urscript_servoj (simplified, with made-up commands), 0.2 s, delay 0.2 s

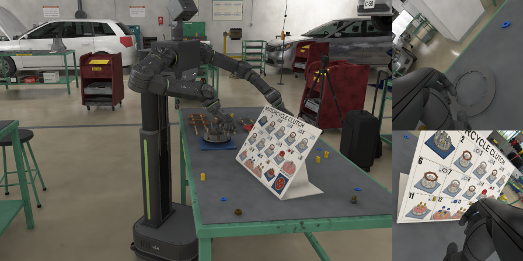R joints 55 78 -78 125 38 -54 63, 454 -299 1008, 0 1 -100, 100 0 0, 20, tips 14 17 90, 14 62 92, 5 37 62, -8 34 56, -18 33 50. L joints 64 38 -91 74 35 -53 78, 626 252 904, 0 0 -100, -94 -33 0, 16, tips 14 -19 90, 14 -59 91, 5 -36 62, -9 -34 56, -18 -33 50. Torso joints 853. Base. Camera 975 -1692 1504, -41 86 -31, 90 43 0
right: servoj([0.9593, 1.3595, -1.3606, 2.1824, 0.6552, -0.9511, 1.1050])
right: rq_move(191)
right: set_thumb([0.014, 0.017, 0.090])
right: set_index([0.014, 0.062, 0.092])
right: set_middle([0.005, 0.037, 0.062])
right: set_ring([-0.008, 0.034, 0.056])
right: set_little([-0.018, 0.033, 0.050])
left: servoj([1.1161, 0.6680, -1.5916, 1.2846, 0.6131, -0.9286, 1.3589])
left: rq_move(204)
left: set_thumb([0.014, -0.019, 0.090])
left: set_index([0.014, -0.059, 0.091])
left: set_middle([0.005, -0.036, 0.062])
left: set_ring([-0.009, -0.034, 0.056])
left: set_little([-0.018, -0.033, 0.050])
set_torso([0.853])
set_base([0.000, 0.000, 0.0000])

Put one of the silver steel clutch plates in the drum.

right: servoj([0.9589, 1.3595, -1.3608, 2.1829, 0.6542, -0.9509, 1.1057])
right: rq_move(190)
right: set_middle([0.005, 0.036, 0.061])
right: set_ring([-0.009, 0.034, 0.055])
left: servoj([1.0454, 0.5717, -1.5971, 1.1132, 0.5587, -0.8158, 1.3524])
left: set_little([-0.017, -0.032, 0.050])
set_base([0.000, 0.000, -0.0001])
